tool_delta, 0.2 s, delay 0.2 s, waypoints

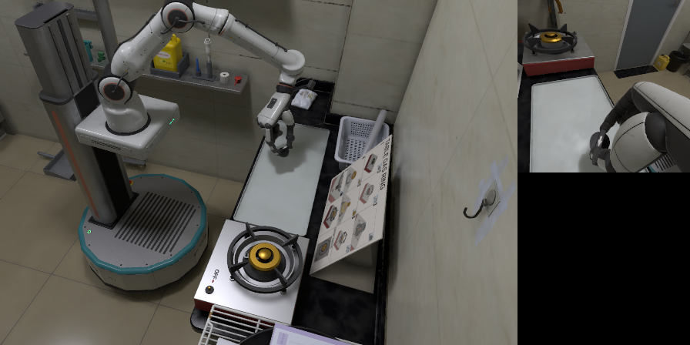R 120 950 1061, 32 91 -28, -82 11 -57, 15, tips 22 43 175, 21 95 178, 9 64 89, -14 61 80, -31 59 72. Camera 1060, 2 71 70, 100 -3 0

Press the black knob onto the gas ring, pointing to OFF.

R559582494501499494485t506549477i510447475m500499500r500500500l501500500
